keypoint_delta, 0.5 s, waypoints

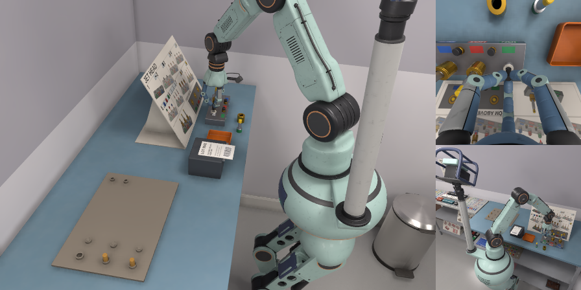R 26 722 1245, 0 100 1, -61 0 -79, 8, tips 0 -11 146, 10 6 146, -11 6 146. Base. Camera 807, 3 60 80, 100 -6 0

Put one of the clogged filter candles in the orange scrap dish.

R518503345495500492504500504t500505498i493496497m506496497
